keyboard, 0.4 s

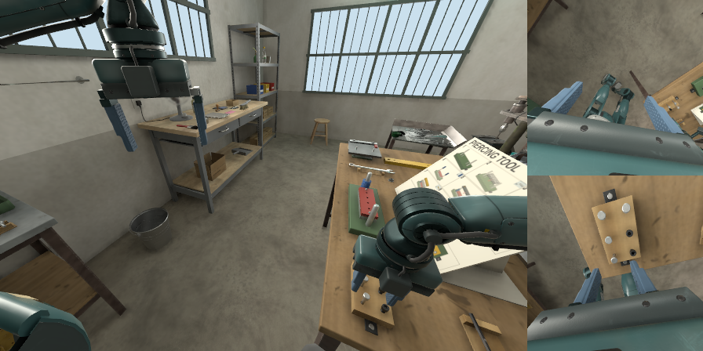R 219 383 178, 0 100 1, 92 0 -40, 52. L -171 112 301, 0 100 1, 97 0 24, 110. Base. Camera 473, 0 53 85, 100 0 0

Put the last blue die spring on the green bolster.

B -5 -18 1.4
